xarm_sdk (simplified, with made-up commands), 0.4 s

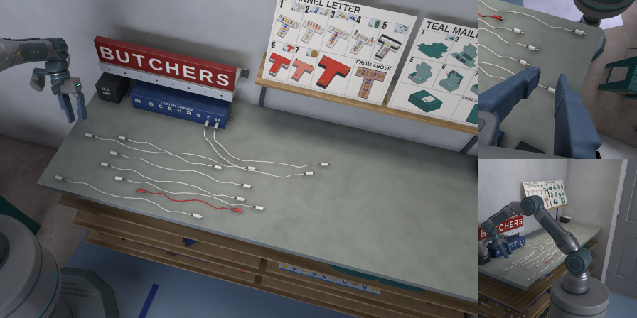R 562 -94 131, -45 -19 -87, 2 97 -23, 31. Base. Camera -294 -729 1255, 57 1 -82, 12 -99 7
arm.set_servo_cartesian([561.6, -94.4, 130.8, -165.5, -25.5, 172.3])
arm.set_gripper_position(292)
base.move(0.0, 0.0, 0.0)

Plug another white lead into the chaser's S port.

arm.set_servo_cartesian([558.0, -132.0, 124.2, -175.8, -28.6, 152.4])
arm.set_gripper_position(295)
base.move(0.0, 0.1, 0.0)
